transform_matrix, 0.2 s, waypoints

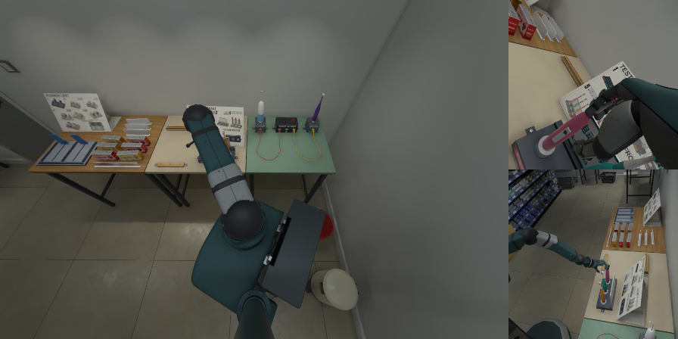R 630 -412 215, 13 -11 -99, 80 -58 17, 44, tips 15 15 124, 24 71 125, 4 77 125. Base. Head -64 57. Camera -33 113 1054, 24 -48 -84, -90 -44 0
matrix: 0.591 0.796 0.126 0.630 0.806 -0.581 -0.110 -0.412 -0.014 0.166 -0.986 0.215; gripper: 0.044; thumb: 0.015 0.015 0.124; index: 0.024 0.071 0.125; middle: 0.004 0.077 0.125
base: 0.000 0.000 0.000
head: -1.114 1.002

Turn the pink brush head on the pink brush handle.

matrix: 0.592 0.788 0.168 0.637 0.806 -0.576 -0.137 -0.415 -0.011 0.216 -0.976 0.206; gripper: 0.059; thumb: 0.015 0.016 0.125; index: 0.008 0.113 0.118; middle: 0.013 0.065 0.121
